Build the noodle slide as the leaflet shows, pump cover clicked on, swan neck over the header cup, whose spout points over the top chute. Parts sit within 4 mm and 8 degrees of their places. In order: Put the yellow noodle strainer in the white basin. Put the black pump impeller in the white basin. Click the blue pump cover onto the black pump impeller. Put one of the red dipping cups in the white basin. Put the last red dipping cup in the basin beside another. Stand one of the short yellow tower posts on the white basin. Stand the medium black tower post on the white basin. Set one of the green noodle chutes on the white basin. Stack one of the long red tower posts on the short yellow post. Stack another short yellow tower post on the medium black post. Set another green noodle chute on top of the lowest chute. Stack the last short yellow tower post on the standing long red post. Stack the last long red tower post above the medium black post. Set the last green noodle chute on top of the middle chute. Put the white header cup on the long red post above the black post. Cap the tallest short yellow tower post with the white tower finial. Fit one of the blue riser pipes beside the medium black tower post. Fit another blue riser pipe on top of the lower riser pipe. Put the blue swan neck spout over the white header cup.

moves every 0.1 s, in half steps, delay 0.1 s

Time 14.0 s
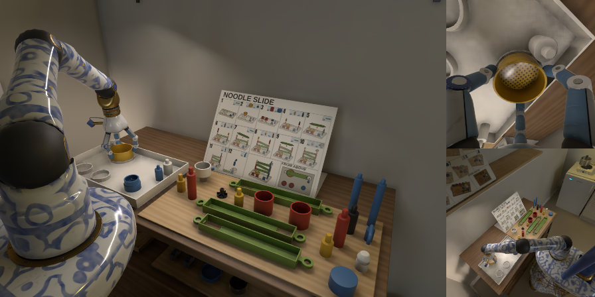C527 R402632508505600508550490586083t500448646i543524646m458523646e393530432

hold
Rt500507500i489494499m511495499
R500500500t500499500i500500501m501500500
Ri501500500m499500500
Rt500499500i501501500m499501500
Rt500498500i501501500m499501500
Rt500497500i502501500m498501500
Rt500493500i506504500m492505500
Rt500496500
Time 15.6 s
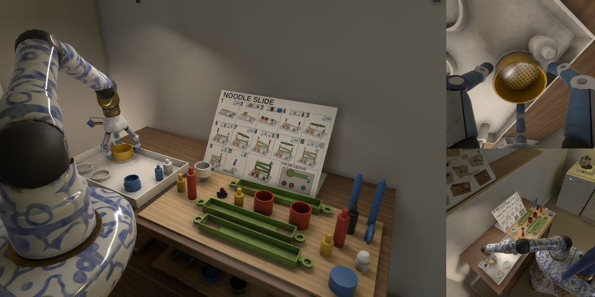C527 R402632508505600508550490586102t500441647i551529647m449529647e393530432

R503458499t500506500i498499500m502499500
R514438491t500511500i493496500m507496500e498464483
R525430482498500499500t500513500i490494500m510494500e503452477
R549436467t500508500i490494500m510494500e517442473
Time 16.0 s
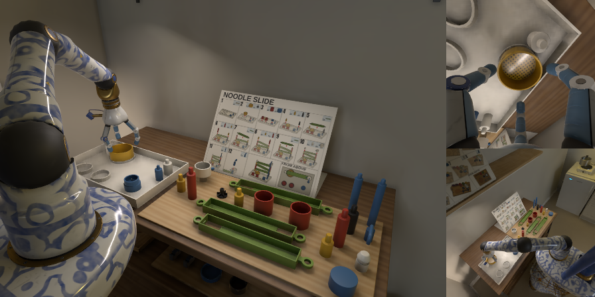C527 R404623507505600509550490586090t500449647i547527647m453527647e393525429

R572450454497500501500t500504500i490494500m510494500e530438473
R585468446t500507500i490494500m510494500e535444476
R589480443497500501500t500511500i489494500m510494500e538452479
R589488443496500500500t500512500i489494500m511494500
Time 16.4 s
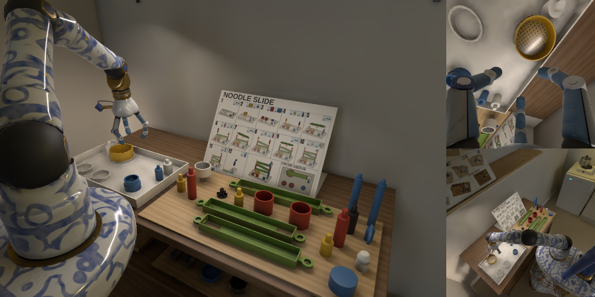C527 R420613497504600508550491586065t500458647i535520647m466520647e398512423

R589490443t500512500i489494500m511494500
R590492441497500501500t500512500i489494500m511494500
R590490441496500503500t500511500i495497500m505497500
R590490441t500505500i495497500m505497500
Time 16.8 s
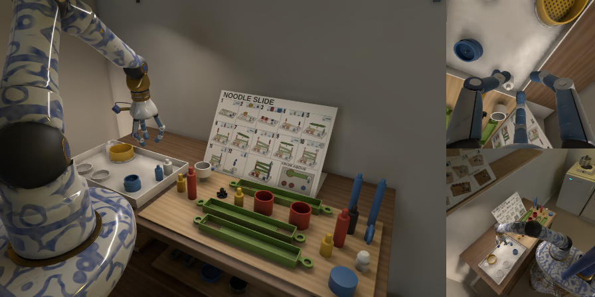C527 R441611482503600506550493586033t500476647i521512647m479512647e411502418

R589492443496500500500t500502499i496498499m503498499
R589490443t500506497i489494496m510494496e538484488
R589490443497502501500t500503499i496498498m503498498e538488488
R589492443497502501500t500506498i493496497m507496497
